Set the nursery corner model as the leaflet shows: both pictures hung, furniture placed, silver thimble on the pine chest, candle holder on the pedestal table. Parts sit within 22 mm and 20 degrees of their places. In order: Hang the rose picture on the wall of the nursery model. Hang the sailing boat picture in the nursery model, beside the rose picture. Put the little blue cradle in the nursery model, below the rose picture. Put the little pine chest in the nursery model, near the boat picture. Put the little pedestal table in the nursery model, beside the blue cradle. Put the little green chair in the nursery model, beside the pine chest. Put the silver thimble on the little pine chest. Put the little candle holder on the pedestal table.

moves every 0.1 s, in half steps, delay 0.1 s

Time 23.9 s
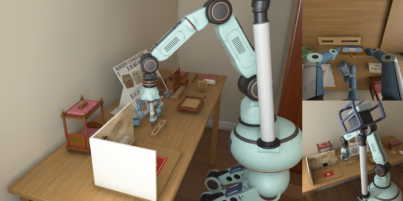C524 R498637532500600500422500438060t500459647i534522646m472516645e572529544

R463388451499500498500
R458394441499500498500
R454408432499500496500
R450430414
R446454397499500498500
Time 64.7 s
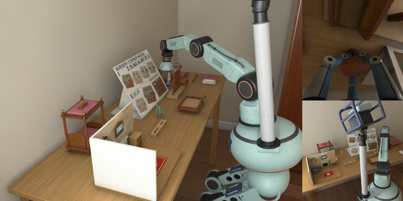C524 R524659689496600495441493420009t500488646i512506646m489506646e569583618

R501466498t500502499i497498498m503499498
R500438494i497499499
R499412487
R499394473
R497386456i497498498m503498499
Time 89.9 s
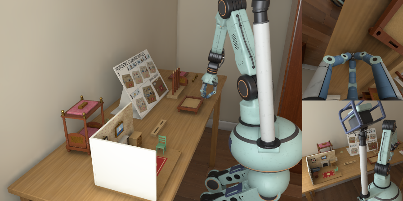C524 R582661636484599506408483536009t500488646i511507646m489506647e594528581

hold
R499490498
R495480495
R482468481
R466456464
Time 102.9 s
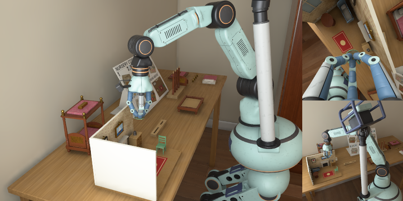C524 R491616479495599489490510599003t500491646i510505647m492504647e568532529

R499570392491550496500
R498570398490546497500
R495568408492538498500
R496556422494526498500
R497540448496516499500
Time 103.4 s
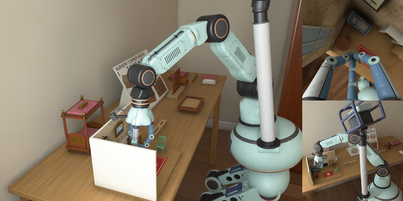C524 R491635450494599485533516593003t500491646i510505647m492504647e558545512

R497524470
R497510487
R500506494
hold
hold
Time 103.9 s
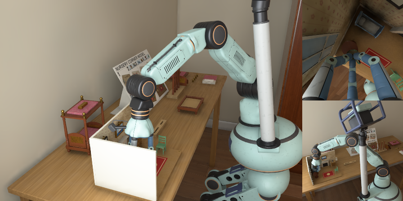C524 R490639445493598484536517592003t500491646i510505647m492504647e557548509

hold
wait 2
R499504498500496500500
R497512495500492500500
R496520493501488502500
R494526492501486502500
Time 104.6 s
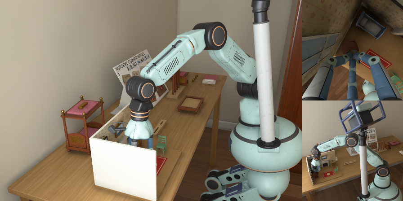C524 R490641445493598484531517594003t500491646i510505647m492504647e556549508

R496524493
R497516495
R501508498
hold
hold
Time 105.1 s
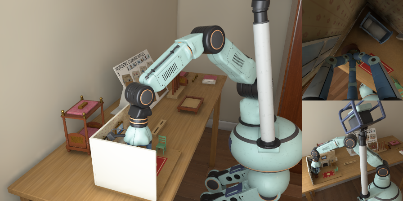C524 R489645443493599484527517595003t500491646i510505647m492504647e554551506

hold
R500502500500498500500
hold
R500502500
Rt500502499i495498497m505499497
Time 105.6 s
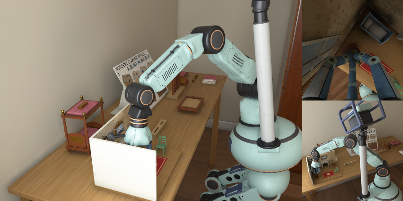C524 R489645443494599484526517595003t500491646i510505647m492504647e554551506

Rt500501500i498499499m502500499
Rt500499500i501501500m499500500
Rt500497500i503502500m497501500
Rt500495499i504503500m496502500
hold
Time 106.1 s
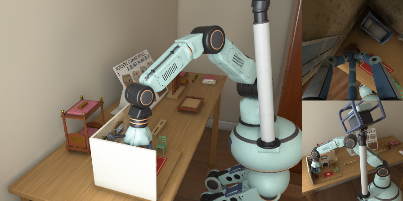C524 R489645443494599484526517595008t500489647i511506646m490505647e554551506

Rt500497500i501501500m497502500
hold
hold
hold
R501490504
R502476507
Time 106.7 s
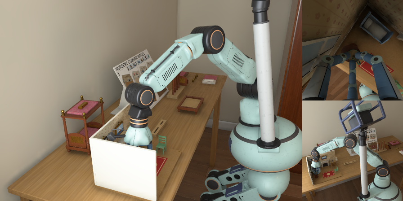C524 R489645443494599484526517595014t500485646i513508646m487507646e554551506

R508466510
R512456511502500501500
R521438516504500499500
R532424519507500496500t500494500i506503500m495504500
R537418518509500496500t500487500i511506500m489507500
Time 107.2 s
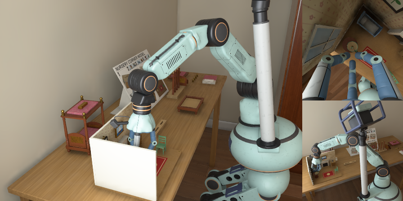C524 R493632447494599486526515595015t500485646i513508646m487507646e558545510

R535422517509500496500
R526444513
R514468508503500497500
R507484504
R502494501502500499500
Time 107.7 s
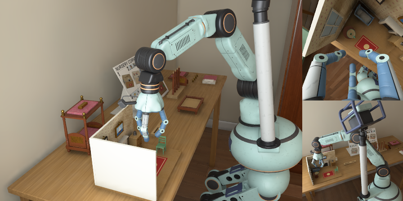C524 R500617451496600491527510596040t500472646i524514646m476514647e565538514

hold
hold
hold
R500500500
hold
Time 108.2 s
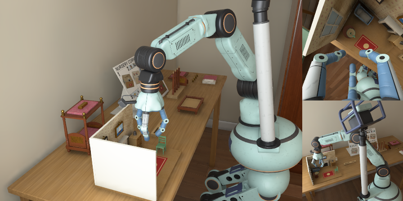C524 R500617451497600492527509596040t500472646i524514646m476514647e565538513

hold
hold
hold
hold
hold
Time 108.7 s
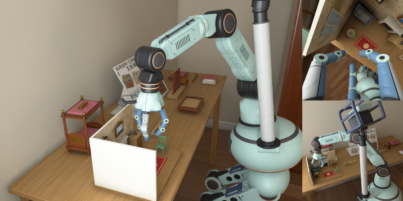C524 R500617451497600492527509596040t500472646i524514646m476514647e565538513

done
